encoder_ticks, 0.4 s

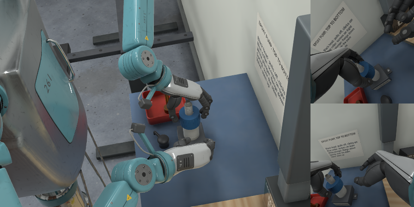R joints 14 51 -49 124 4 -36 111, 409 -107 172, 22 79 -57, 96 -27 0, 16, tips 16 25 125, 15 68 125, 6 44 74. L joints 85 12 -116 108 38 -78 114, 409 15 129, 0 0 -100, -100 -3 0, 58, tips 15 -10 124, 21 -83 125, 4 -83 125. Torso joints 525. Camera 337 -719 955, -1 70 -72, 98 -12 -13
2210,2628,1493,3464,2089,1640,3316,16,16,25,125,15,68,125,6,44,74,3012,2189,726,3279,2477,1160,3342,58,15,-10,124,21,-83,125,4,-83,125,525

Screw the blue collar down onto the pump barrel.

2210,2628,1493,3464,2089,1640,3315,16,16,25,125,15,68,125,6,44,74,3011,2188,723,3277,2470,1162,3344,52,15,-15,124,21,-79,125,4,-78,125,525
